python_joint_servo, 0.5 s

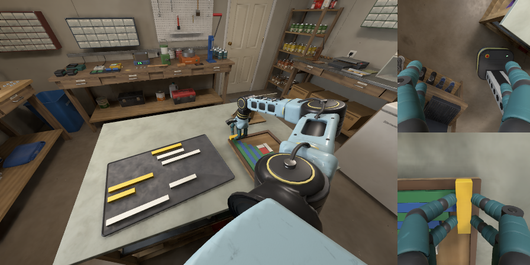R joints 74 97 -93 79 97 -71 11, 328 -634 81, 1 1 -100, 86 -51 0, 16, tips 19 -16 130, 19 17 131, -19 16 131, -19 -16 131. L joints 71 82 -46 108 -85 114 -64, 393 410 304, 0 0 -100, 0 -100 0, 112, tips 19 66 131, 19 -66 131, -19 -66 131, -19 66 131. Torso joints 729. Base. Head -47 42. Camera 109 -62 616, 50 -55 -67, -73 -68 0
right.servo_j([1.284, 1.701, -1.631, 1.378, 1.687, -1.232, 0.189])
right.gripper.move(0.016)
right.move_thumb(0.019, -0.016, 0.130)
right.move_index(0.019, 0.017, 0.131)
right.move_middle(-0.019, 0.016, 0.131)
right.move_ring(-0.019, -0.016, 0.131)
left.servo_j([1.239, 1.437, -0.811, 1.880, -1.475, 1.993, -1.124])
left.gripper.move(0.112)
left.move_thumb(0.019, 0.066, 0.131)
left.move_index(0.019, -0.066, 0.131)
left.move_middle(-0.019, -0.066, 0.131)
left.move_ring(-0.019, 0.066, 0.131)
torso.move(0.729)
base.move(0.000, 0.000, 0.000)
head.move(-0.825, 0.733)

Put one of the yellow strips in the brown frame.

right.servo_j([1.317, 1.771, -1.813, 1.126, 1.851, -1.153, -0.179])
right.gripper.move(0.002)
right.move_thumb(0.019, -0.005, 0.126)
right.move_index(0.019, -0.001, 0.123)
right.move_middle(-0.019, -0.002, 0.122)
right.move_ring(-0.019, 0.003, 0.122)
left.servo_j([1.241, 1.433, -0.811, 1.876, -1.478, 1.997, -1.124])
torso.move(0.728)
